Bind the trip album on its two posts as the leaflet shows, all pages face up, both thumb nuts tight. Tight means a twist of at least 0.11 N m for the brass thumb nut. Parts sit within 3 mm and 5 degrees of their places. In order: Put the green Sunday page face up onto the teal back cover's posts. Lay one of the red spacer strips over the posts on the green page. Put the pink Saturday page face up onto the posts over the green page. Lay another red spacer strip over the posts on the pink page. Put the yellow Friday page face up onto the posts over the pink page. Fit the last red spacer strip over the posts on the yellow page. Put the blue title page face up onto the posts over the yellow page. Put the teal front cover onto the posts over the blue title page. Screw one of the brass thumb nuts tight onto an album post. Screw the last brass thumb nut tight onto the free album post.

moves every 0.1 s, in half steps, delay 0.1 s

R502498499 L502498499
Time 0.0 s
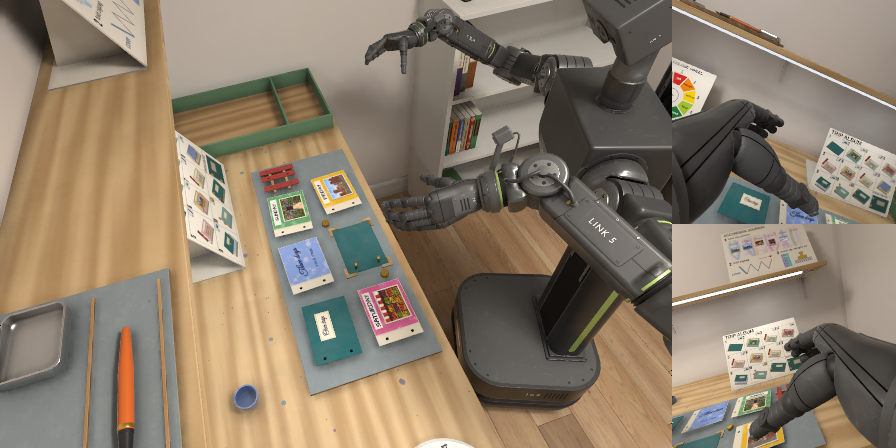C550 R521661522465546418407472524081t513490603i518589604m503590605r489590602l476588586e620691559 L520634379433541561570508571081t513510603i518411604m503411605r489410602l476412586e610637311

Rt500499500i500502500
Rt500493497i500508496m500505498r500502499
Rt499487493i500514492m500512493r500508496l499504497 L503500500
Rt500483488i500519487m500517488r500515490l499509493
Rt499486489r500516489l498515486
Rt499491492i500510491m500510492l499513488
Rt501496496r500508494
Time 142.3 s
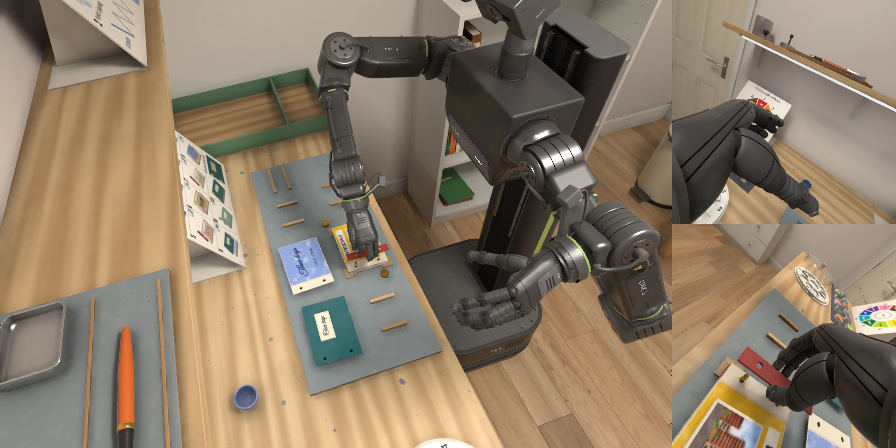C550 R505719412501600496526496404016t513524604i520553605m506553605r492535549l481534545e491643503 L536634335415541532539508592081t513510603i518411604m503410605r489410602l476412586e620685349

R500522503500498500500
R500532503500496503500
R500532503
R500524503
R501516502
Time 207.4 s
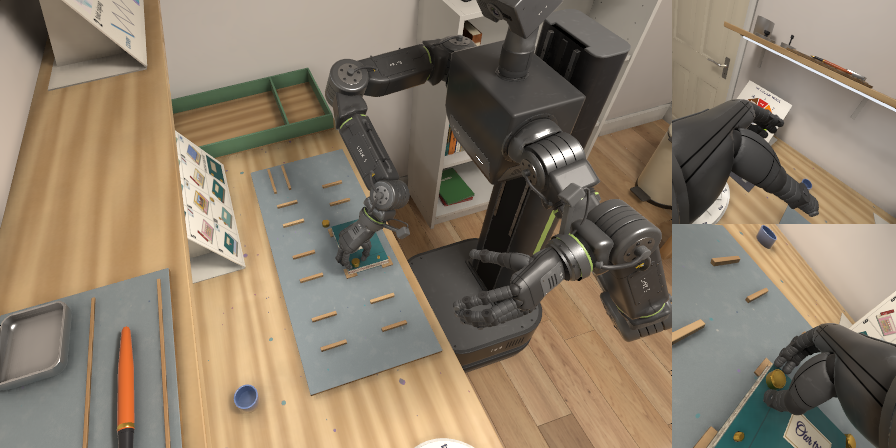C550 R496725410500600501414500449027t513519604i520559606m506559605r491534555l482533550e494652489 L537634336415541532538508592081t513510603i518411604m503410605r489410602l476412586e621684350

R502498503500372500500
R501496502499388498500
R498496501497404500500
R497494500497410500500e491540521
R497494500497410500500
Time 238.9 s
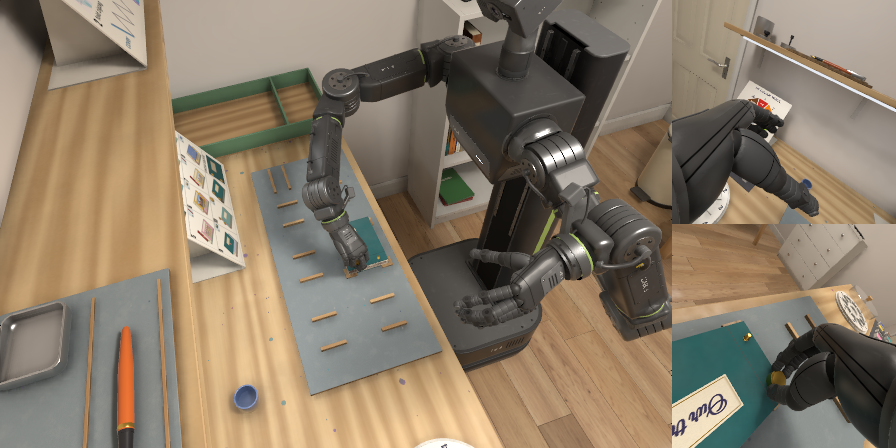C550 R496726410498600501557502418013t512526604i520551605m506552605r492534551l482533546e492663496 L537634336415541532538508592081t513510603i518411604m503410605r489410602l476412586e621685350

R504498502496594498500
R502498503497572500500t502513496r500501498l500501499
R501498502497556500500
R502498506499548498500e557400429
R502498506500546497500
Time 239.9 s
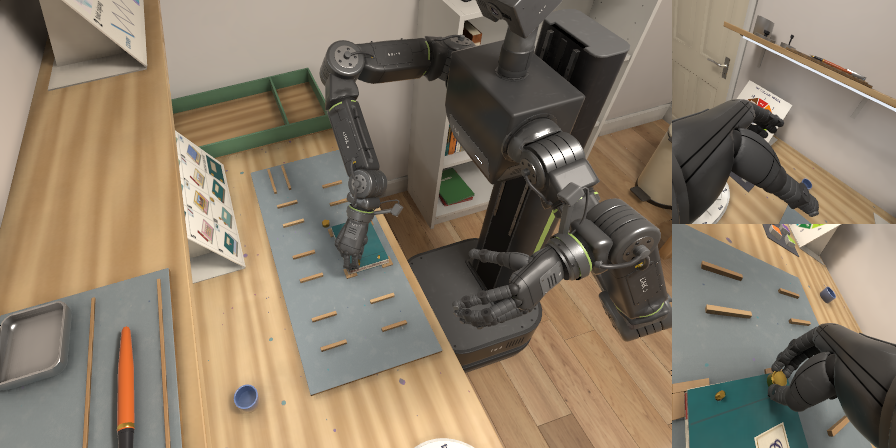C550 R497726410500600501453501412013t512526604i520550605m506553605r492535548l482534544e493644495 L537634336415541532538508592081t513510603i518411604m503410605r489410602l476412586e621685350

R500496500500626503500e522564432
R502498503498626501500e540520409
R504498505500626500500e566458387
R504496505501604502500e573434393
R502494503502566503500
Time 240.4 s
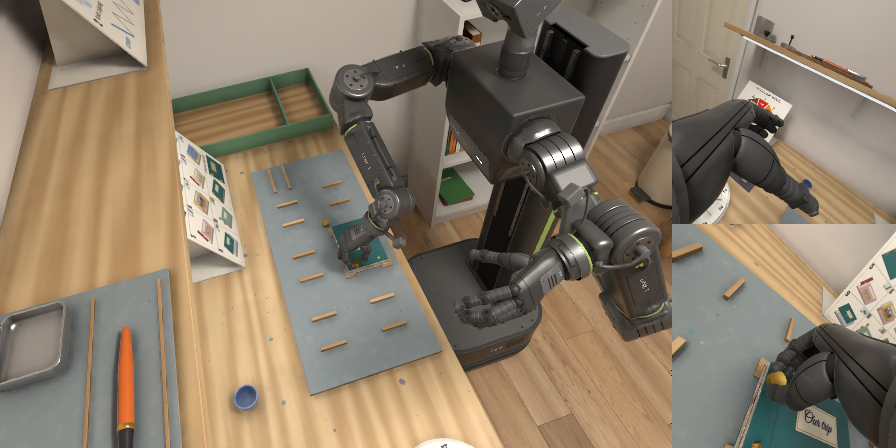C550 R496726410501600499400501493013t514526604i520551605m505552605r492535547l482535543e498652481 L537634336415541532538508592081t513510603i518411604m503410605r489410602l476412586e621685350

R502496503501530502500
hold
R501498504
hold
Rt500509497i499496498m500496498r500501500
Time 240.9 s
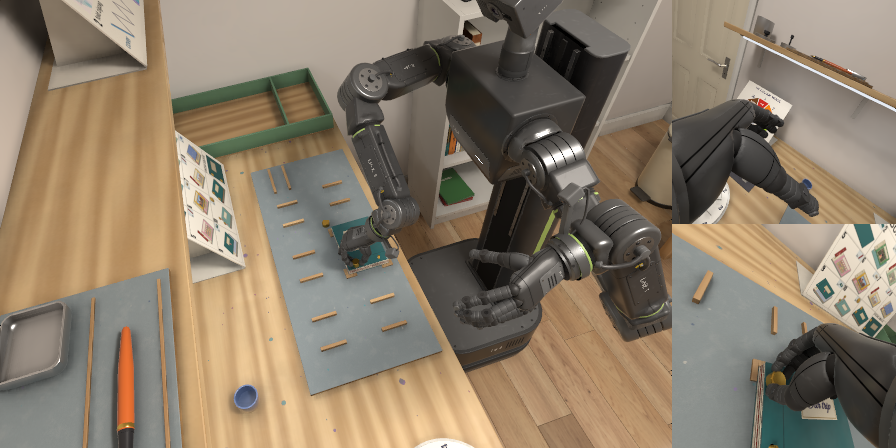C550 R496726410499600500401500514013t514526604i520551605m505552605r492535547l482535543e505646472 L537634336415541532538508592081t513510603i518411604m503410605r489410602l476412586e621684350

Rt500503499i500499499m500498499r500501500
Rt500499500i500501500m500501500r500499500
Rt500499500i500501500m500501500r500499500
Rt500498500i500502500m500502500
Rt500498500i500502500m500502500
Rt500495500i500506500m500505500r500500501l500500501
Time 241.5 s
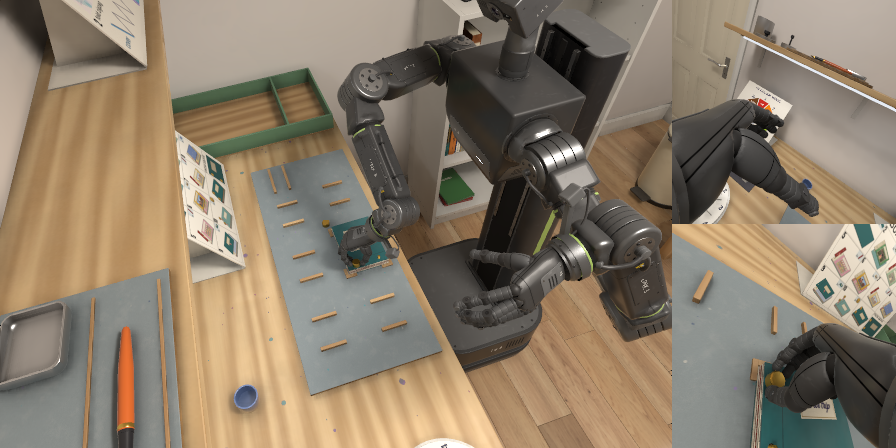C550 R496725410500600500401499514017t513523604i520553605m505554605r492535547l482535543e505646472 L537634336415541532538508592081t513510603i518411604m503410605r489410602l476412586e621685350

Rt500497500r500498502l501498502
Rr500499505l500498504
Rl500499503
R501498502500498500500t499500500r500500503l500500502
R501500502500484500500m501501500r500500502l501500501
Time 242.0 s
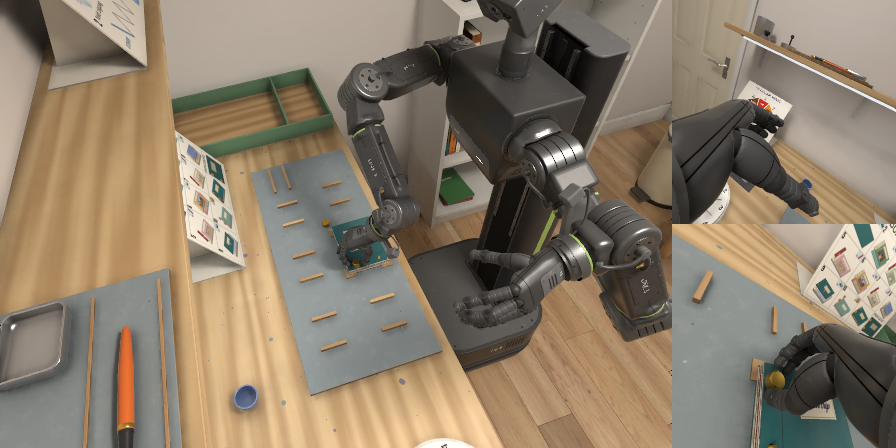C550 R496725410500600500401500514026t513520604i520558605m505558605r492534552l482533546e505646472 L537634335415541532538508592081t513510603i518411604m503410605r489410602l476412586e621685350

R501500502500464500500r500500502l501500501e480506527
R502500503500428500500l500500501e454528563
R501500504500398500500r500500502l500500501e436554596
R501498504500376500500l500500501
R498498504500368500500l500500501
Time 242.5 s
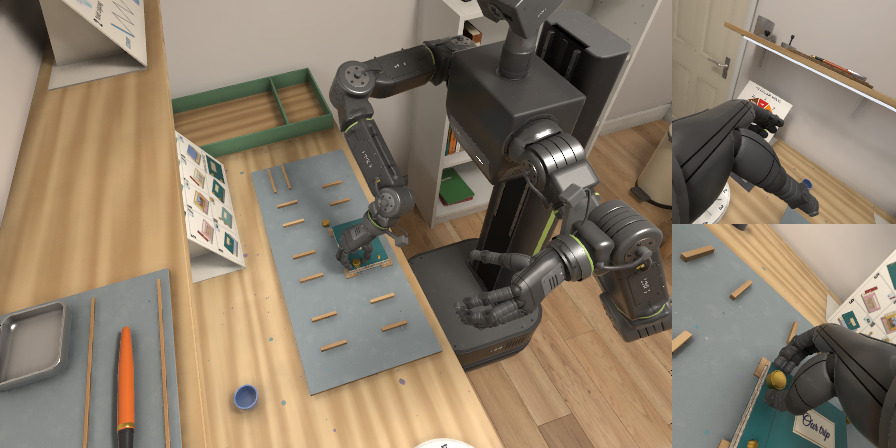C550 R497726410500600501405500469027t512520604i520559605m506559605r492534554l482533548e498650481 L537634335415541532538508592081t513510603i518411604m503410605r489410602l476412586e621685350

R501498504500364500500l500500501
R502498503499366498500l500500502
R502498503499376498500e486488552
R500498503498390497500
R498496501497402500500e494514519
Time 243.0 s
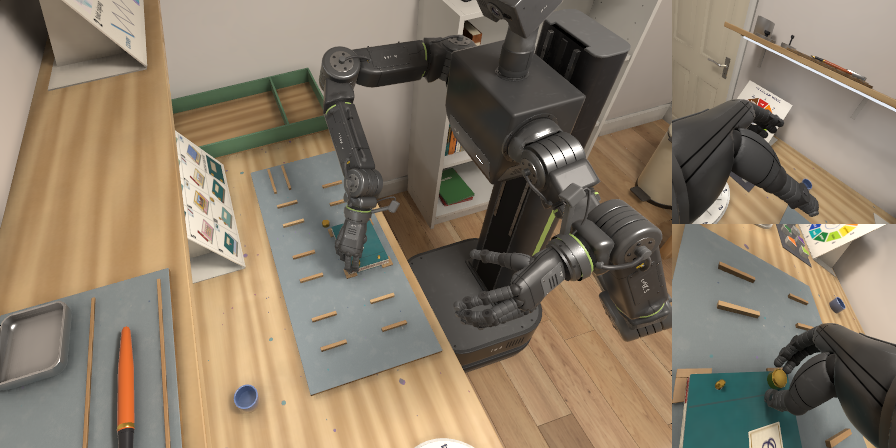C550 R497726410499600502472502404027t512520604i520559605m506559605r492534555l482533550e491650499 L537634336415541532538508592081t513510603i518411604m503410605r489410602l476412586e621685350

R498494497497404500500e491570521
R499496498499402498500e495614516
R500498503499394496500
R501500504499382496500
R504500502498370497500e532554418
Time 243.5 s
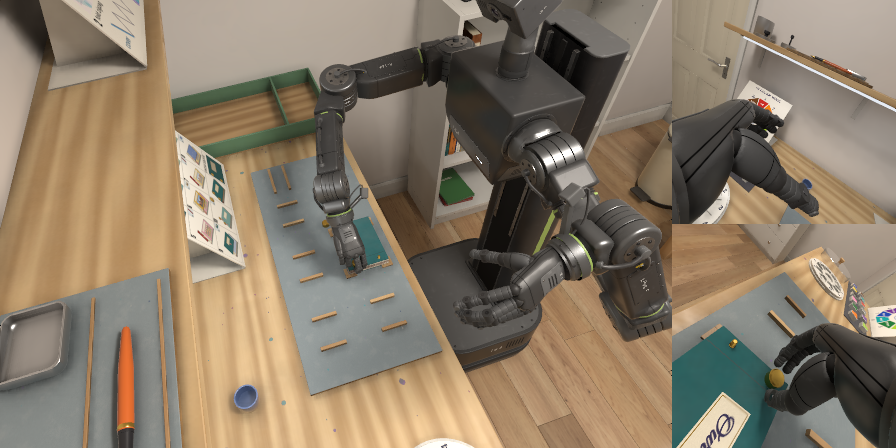C550 R496726410499600502544502410026t512520604i520559605m506559605r492534555l482533550e490664502 L537634336415541532538508592081t513510603i518411604m503410605r489410602l476412586e621685350

R506498501498364497500
R506496501498384497500e547490384
R504496502499426498500
hold
hold
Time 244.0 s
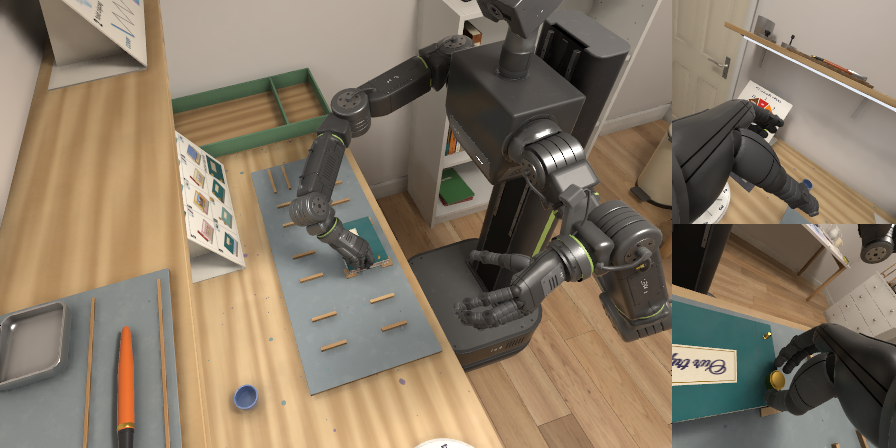C550 R497726410501600500595499469026t512520604i520559605m506559605r492534555l482533550e498669483 L537634335415541532538508592081t513510603i518411604m503410605r489410602l476412586e621685350

hold
hold
Rt500501500i500499500m500498500
Rt500504500i500496500m500495500
hold
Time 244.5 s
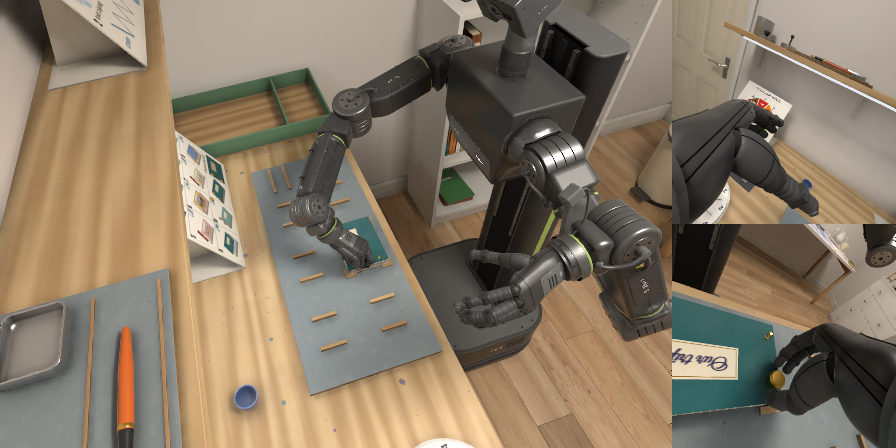C550 R496725410500600500596500471026t512520604i520558605m506559605r492534555l482533550e498668482 L537634335415541532538508592081t513510603i518411604m503410605r489410602l476412586e621685350

Rt500504500i500496500m500495500
Rt500503500i500496500m500495500
Rt500503500i500496500m500495500
Rt500499500i500496500m500500499
Rt500501500i499500500m499498499
Rt501507498i499499499m499496498l500500499
Rt501510497i499497499m499494498r500500497l501500498
R501498502500504500500m500494498
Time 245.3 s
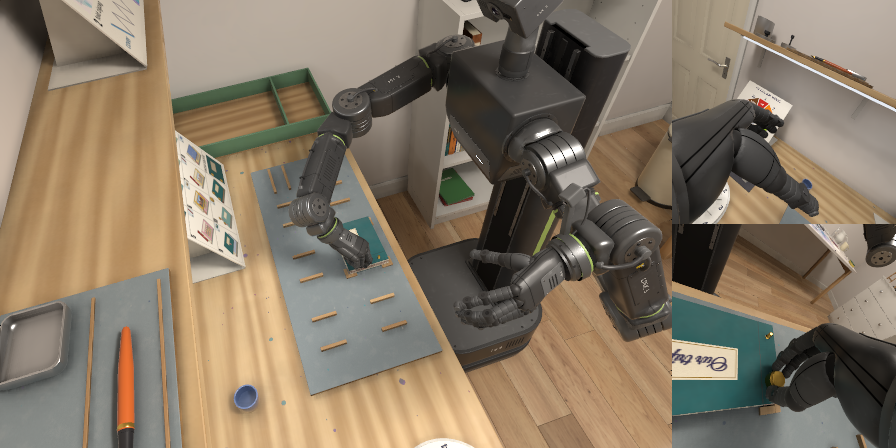C550 R496725410500600500596500471016t513524604i520553605m505553605r492534555l482533550e498668482 L537634336415541532538508592081t513510603i518411604m503410605r489410602l476412586e621685350

R501498502500536500500t500508498l501500498
R501500502500578503500i499496499r500500498l501500498e463484571
R502500503498608501500r500500498
R501498504497620500500t500509497i499495498r500500498l500500498e462450594
R502498503496622498500t501510497m500495498r500500498l500500498
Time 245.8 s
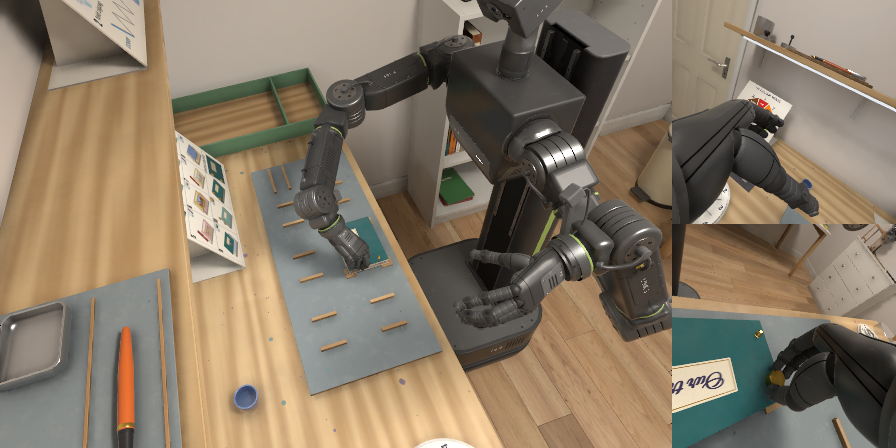C550 R496726410498600501579502439014t513526604i520552605m505552605r492534551l483533547e494666492 L537634336415541532538508592081t513510603i518411604m503410605r489410602l476412586e621685350

R501498502497618500500t501512497i499494498m500494498r500500498
R502498503497598500500r500500498l500500498e511376492
R502496503496572498500
R502498503496554498500i499495499r499501499l500501499
R501498502497544500500e557394426
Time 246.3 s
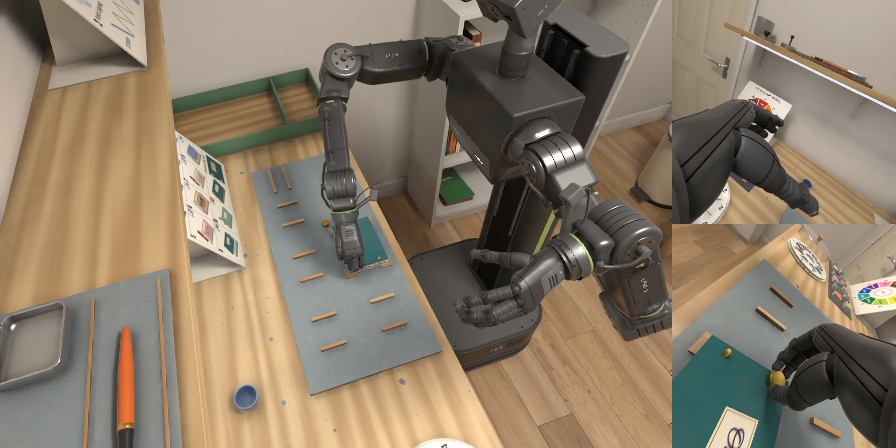C550 R496726410499600501517501401013t512526604i520551605m505552605r492533549l482533544e492645497 L537634336415541532538508592081t513510603i518411604m503410605r489410602l476412586e621685350

R501498504500542500500
R502498503502542499500e520474476
R504500502502562499500t502512496i499495498r500501499l500501499e471550531
R501500502498588501500e449608549
R500498503497612502500e458624531
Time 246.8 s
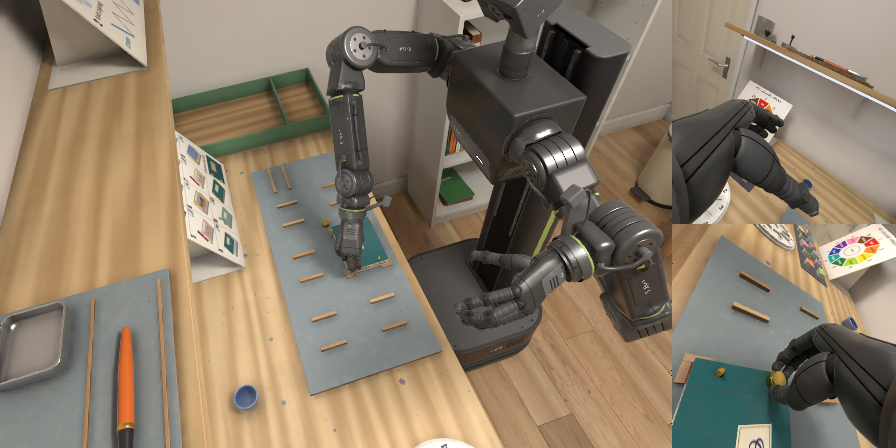C550 R497726410500600502479502402013t510526604i520551605m505552606r491534548l482534544e498633490 L538634335415541532538508592081t513510603i518411604m503410605r489410602l476412586e620685350

R497496502497624502500t505511497m500493497r500501499
R498496501497628502500
R501498502498626501500e522562435
R504498502498626501500e543514409
R504498505500624500500e568460389
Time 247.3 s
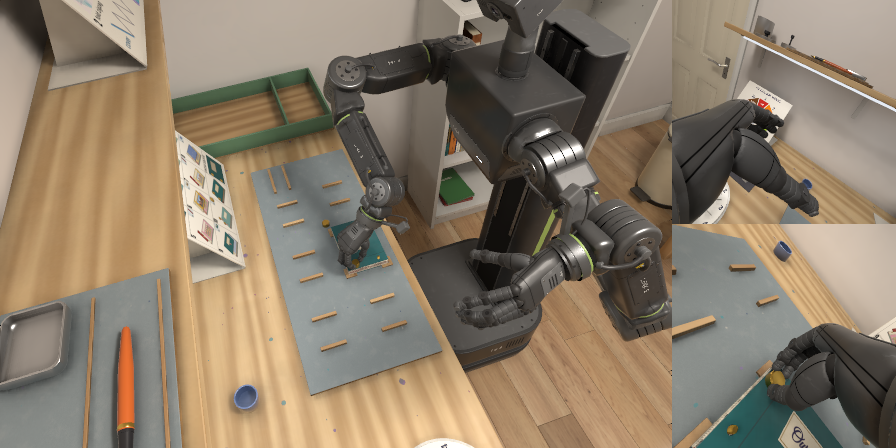C550 R496726410500600500411500454013t512526604i520551605m506552605r492536547l482535543e495652488 L537634335415541532538508592081t513510603i518411604m503410605r489410602l476412586e621685350

R502496503501596502500e569442401
R502496503501558502500
R502496503501524502500
hold
hold
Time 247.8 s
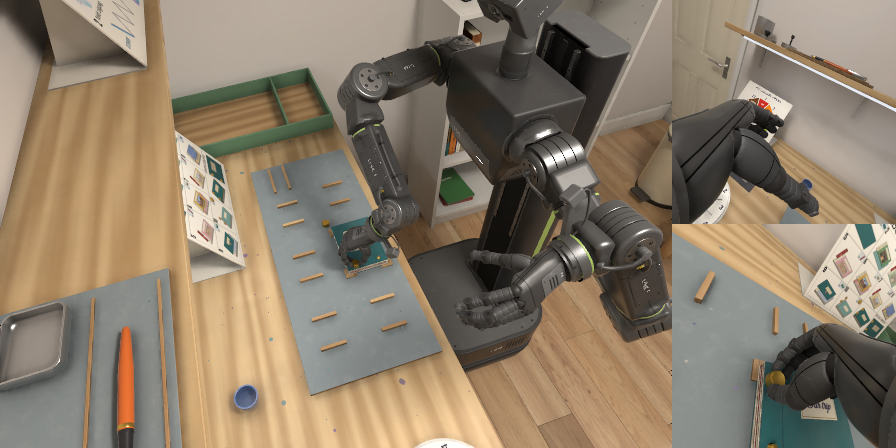C550 R496726410500600500401500513013t513526604i520552605m506552605r492536547l482535543e505646473 L538634335415541532538508592081t513510603i518411604m503410605r489410602l476412586e620685350

hold
Rt501508498i499496499m500496499
Rt500502500i500499500m500499500
Rt500499500i500501500m500501500
Rt500498500i500501500m500501500
Rt500498500i500502500m500502500
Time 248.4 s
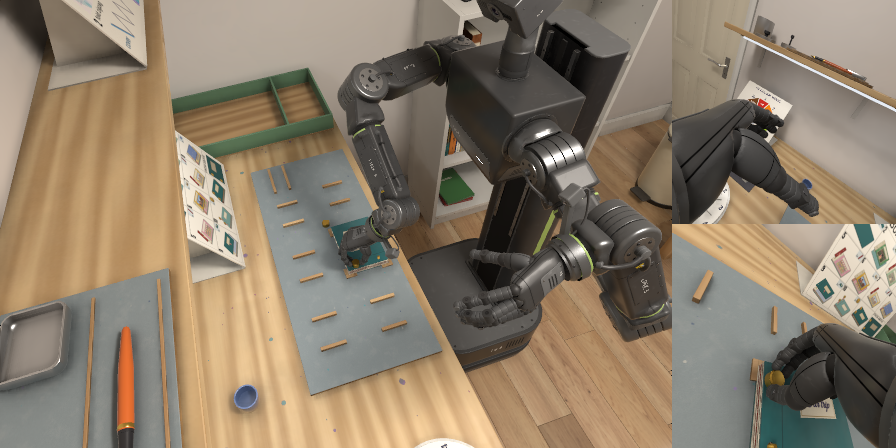C550 R496726410499600500401499513016t513525604i521553605m506553606r492536547l482535543e505646472 L537634336415541532538508592081t513510603i518411604m503410605r489410602l476412586e620685350

Rt500498500i500502500m500502500
Rt500496500i500505500m500506499r500500501l500500501
Rr500498505l501498502
Ri499503500m500503500r500499504l500498504
Rl500499503
R501498502500496500500r500500502l500500502
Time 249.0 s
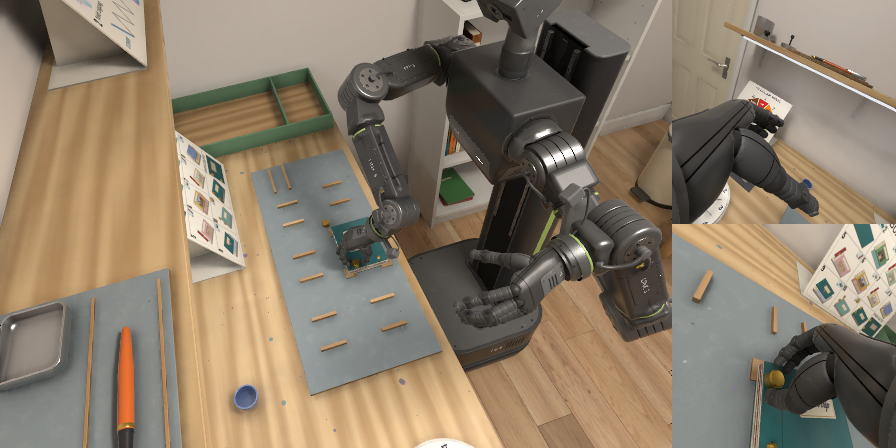C550 R496725410499600500401499514026t513520604i520559605m506559605r492534551l482533546e505646472 L537634335415541532538508592081t513510603i518411604m503410605r489410602l476412586e620685350

R501500502500482500500l500500501
R501500502500458500500r500500502l500500501e475510533
R502500503500422500500l500500501e449536569
R501500504499392498500r500500502l501500501e434552603
R501500504500372500500l501500501
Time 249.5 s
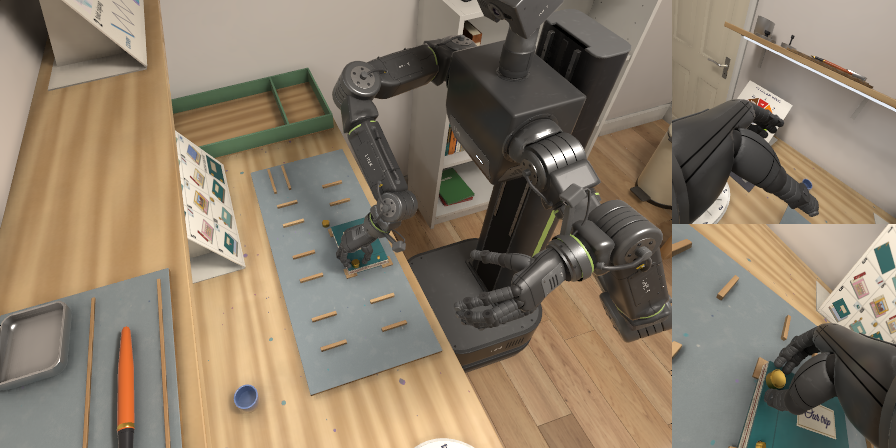C550 R496726410500600501400500491026t513520604i520559605m506559606r492534553l482533548e501648477 L538634335415541532538508592081t513510603i518411604m503410605r489410602l476412586e620685350

R500498503500366500500r500500502l500500501
R502498503500364500500l500500501e470490584
R502498503499368498500l500500501e477494571
R502498503499380498500r500499501
R500498503498392497500l500500501e494492526
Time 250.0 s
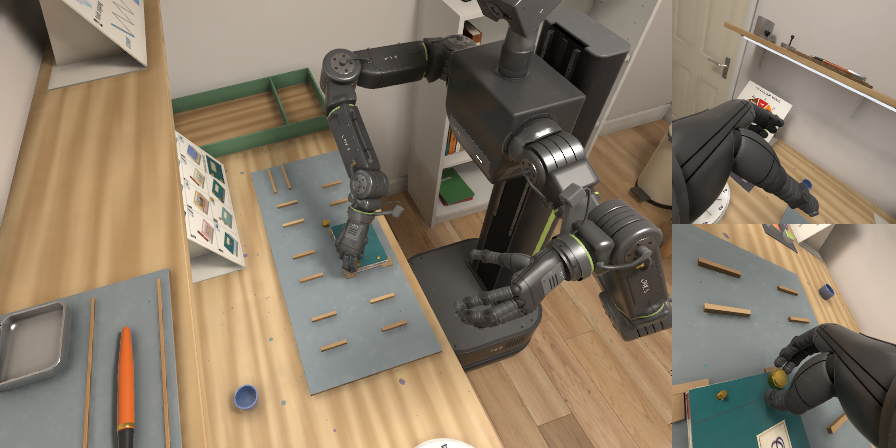C550 R497726410499600502459502409026t513520604i520559605m506559606r492534555l482533549e492651497 L537634335415541532538508592081t513510603i518411604m503410605r489410602l476412586e621685350

R498496501496402498500e493528518
R498494497496404498500e492582526
R497494500497402500500e496614515
R500498503499392498500
R501500504500380497500
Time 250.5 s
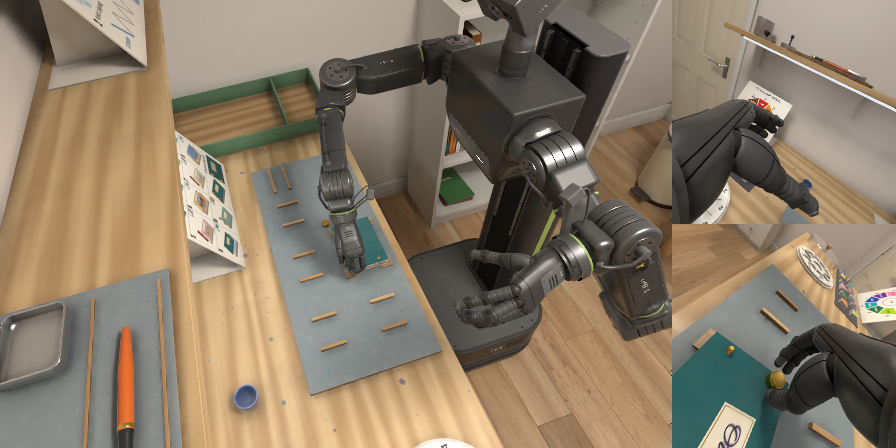C550 R496726410498600502532502405026t513520604i520559605m506559606r492533556l482533550e490660502 L537634336415541532538508592081t513510603i518411604m503410605r489410602l476412586e621685350

R504498502499370496500e534548411
R506498501499366496500e547516381
R506496501498390497500e545486388
R506496501499434498500
hold
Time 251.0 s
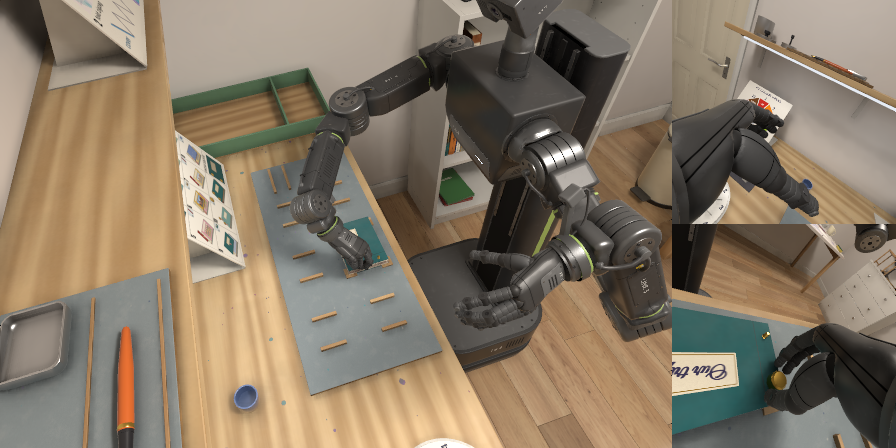C550 R496726410500600500594500465026t513520604i520559605m506559606r492533556l482533550e497670486 L537634335415541532538508592081t513510603i518411604m503410605r489410602l476412586e620685350

hold
hold
hold
Rt500503500i500497500m500497500
Rt500505500i500495500m500494500
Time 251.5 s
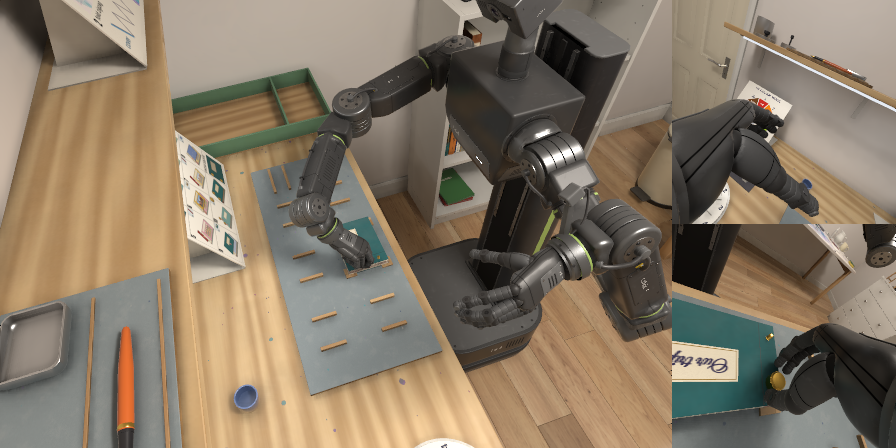C550 R496726410500600500596500471026t513520604i520559605m506559606r492533556l482533550e498668482 L537634336415541532538508592081t513510603i518411604m503410605r489410602l476412586e620685350

hold
Rt500504500i500495500m500494500
Rt500499500i500495500m500494500
Ri500495500m500498500
Ri500495500m500500499
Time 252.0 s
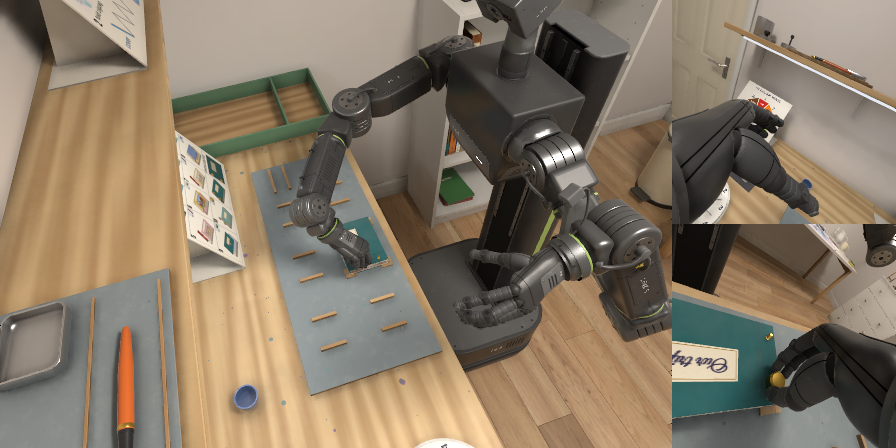C550 R496726410500600500596500471017t512522605i520552606m506552606r492533556l482533550e498668482 L537634336415541532538508592081t513510603i518411604m503410605r489410602l476412586e620685350

Rt500506499i500499499m500497498r500500499
Rt501511497i499497498m499494497r500500498l501500498
Rt501510498m499494498r500500497
R500498503500506500500t501509498i499495499m499494498
R501498502498540501500t501509498i499495499m500494498r500500497l500500498
R500498503500580503500e463484574
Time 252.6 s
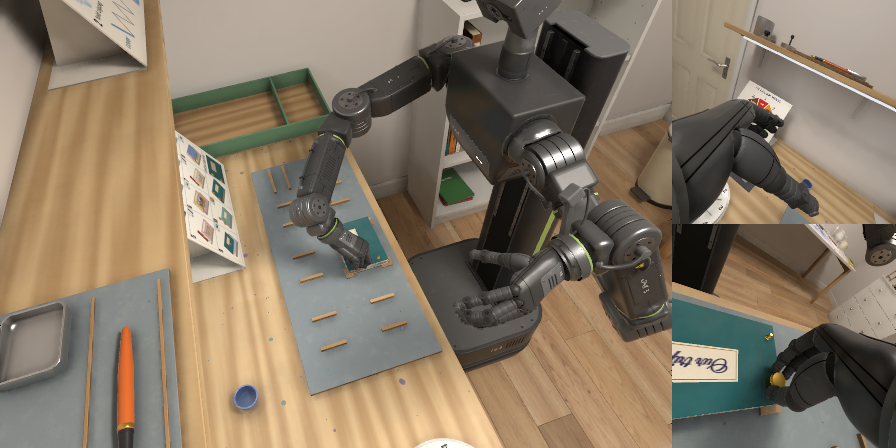C550 R496726410500600500595500469014t513524604i520551605m505551605r492533553l482533548e498668482 L537634335415541532538508592081t513510603i518411604m503410605r489410602l476412586e620685350

R501498504498610501500t501510498m500494498r500500498l500500498
R501498504497622500500t500511497i499494498r500500498l501501498e464448586
R502498503496622498500t500512497i499493498m500492497r500500498
R502498503496616498500t501512496i499492497r500500498l500501498
R502498503496596498500r500501498e513374488
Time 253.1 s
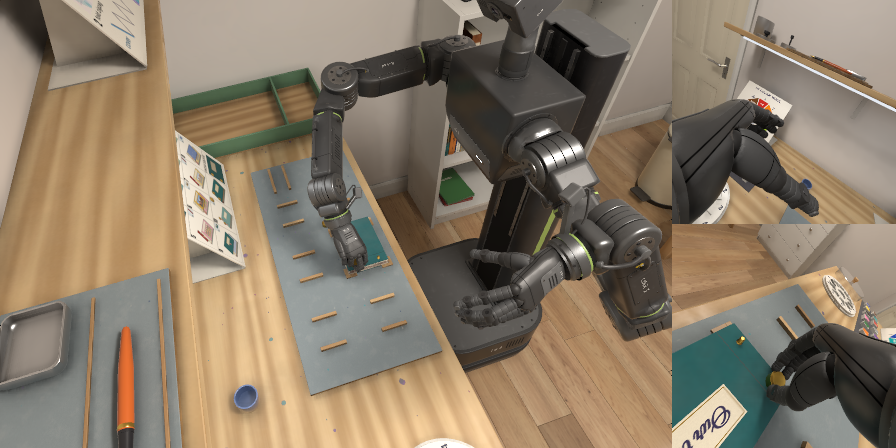C550 R496726410498600501543502410013t512525604i520551605m505551606r492533550l483534545e491660498 L537634336415541532538508592081t513510603i518411604m503410605r489410602l476412586e621685350

R502498503496574498500l500500498
R502498503497556500500i498494498l500501499e551376431
R502498506500548500500e562394425
R503498508500544500500t502513496i499495498r499501499
R505500506502554499500t502511497i499495498
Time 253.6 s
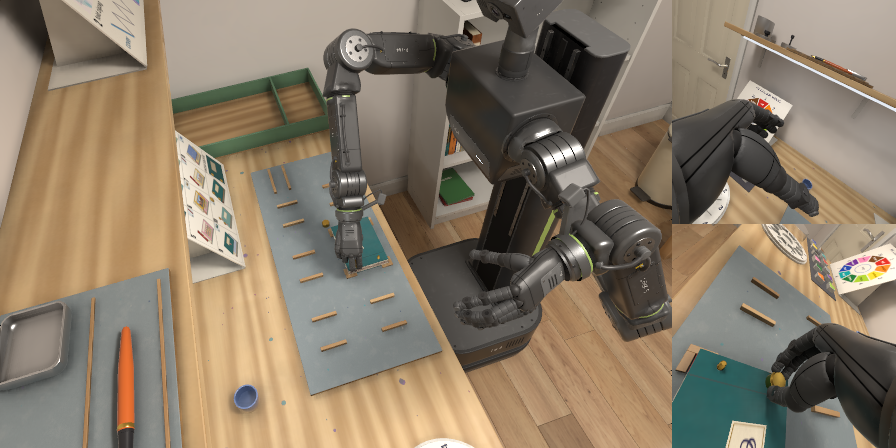C550 R496726409499600500494500400013t512524604i520550605m505550606r492534548l482535543e498634490 L537634335415541532538508592081t513510603i518411604m503410605r489410602l476412586e620685350

R502500503498580501500t502512497e452594550
R498498501497606502500t503513497i499494498r500501499e454626539
R497496502497622502500m499491496
R500496503497626502500
R501498502498626501500e518570437
